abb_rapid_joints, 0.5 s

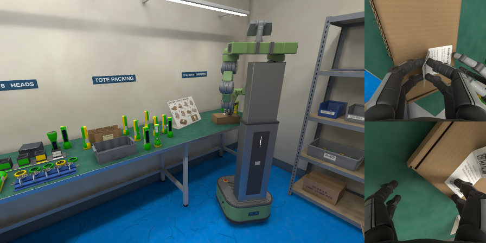R joints -12 37 14 31 160 109 20, 572 -31 76, -19 22 -96, -69 67 29, 115, tips 18 -64 147, 18 67 146, -18 67 146, -18 -64 147. L joints -34 -22 37 89 137 103 -5, 442 17 109, 37 -1 -93, 92 -9 37, 1, tips 19 8 145, 18 -8 145, -18 -8 145, -18 7 145. Torso joints 826. Base. Camera -1366 804 654, 94 -13 -32, -15 -99 -1
T_ROB_R: MoveAbsJ [-11.7,36.6,14.3,30.5,159.6,109.2,19.9], vmax, fine, tool0;
T_ROB_R: g_MoveTo 114.8;
T_ROB_R: Set_thumb [18.1,-64.0,146.7];
T_ROB_R: Set_index [18.4,66.8,145.5];
T_ROB_R: Set_middle [-18.4,66.6,145.6];
T_ROB_R: Set_ring [-18.4,-64.3,147.1];
T_ROB_L: MoveAbsJ [-33.5,-22.1,37.0,89.1,136.7,102.7,-4.9], vmax, fine, tool0;
T_ROB_L: g_MoveTo 0.6;
T_ROB_L: Set_thumb [18.7,8.4,144.7];
T_ROB_L: Set_index [18.4,-8.2,145.5];
T_ROB_L: Set_middle [-18.4,-7.9,144.8];
T_ROB_L: Set_ring [-18.4,7.2,144.5];
Set_torso [826.0];
Set_base [0.0,0.0,0.0];

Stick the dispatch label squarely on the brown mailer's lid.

T_ROB_R: MoveAbsJ [-12.4,35.0,15.0,31.9,158.8,108.3,21.3], vmax, fine, tool0;
T_ROB_R: g_MoveTo 103.1;
T_ROB_R: Set_thumb [18.1,-63.5,146.7];
T_ROB_R: Set_index [18.4,56.6,148.9];
T_ROB_R: Set_middle [-18.4,57.3,148.7];
T_ROB_R: Set_ring [-18.4,-64.6,147.0];
T_ROB_L: MoveAbsJ [-32.4,-26.2,39.2,92.1,140.5,104.3,-17.5], vmax, fine, tool0;
T_ROB_L: g_MoveTo 25.0;
T_ROB_L: Set_thumb [18.7,18.5,146.5];
T_ROB_L: Set_index [18.4,-22.7,145.7];
T_ROB_L: Set_middle [-18.4,-18.1,145.8];
T_ROB_L: Set_ring [-18.4,18.1,146.3];
Set_base [-0.1,0.2,0.0];
